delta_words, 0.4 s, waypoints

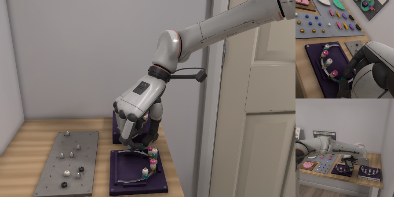R -15 411 696, -1 100 1, -75 0 -67, 0, tips 24 53 155, 26 80 157, 9 63 95, -14 59 84, -31 57 76. Base. Camera 440, 0 36 93, 100 -1 0

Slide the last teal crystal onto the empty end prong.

R down 10 tipaway 0t501503498i501498499m500500500r500500499l501501500 B500500500
